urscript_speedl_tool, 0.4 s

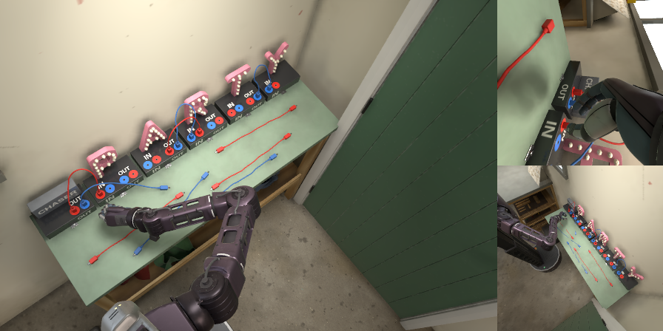R -284 1349 442, -35 66 66, -92 -10 -39, 21, tips 13 23 104, 20 56 105, 5 57 105, -8 33 56, -18 33 50. Base. Camera 2285, 10 90 42, 99 -11 0

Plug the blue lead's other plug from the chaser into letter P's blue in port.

speedl(in_tool([0.005, -0.060, -0.018, 0.45, 0.34, 0.48]), a=5)
rq_move(187)
set_thumb([0.000, 0.000, 0.000])
set_index([0.000, 0.000, 0.000])
set_middle([0.000, 0.000, 0.000])
set_ring([0.000, 0.000, 0.000])
set_little([0.000, 0.000, 0.000])
set_base([0.000, 0.000, 0.000])
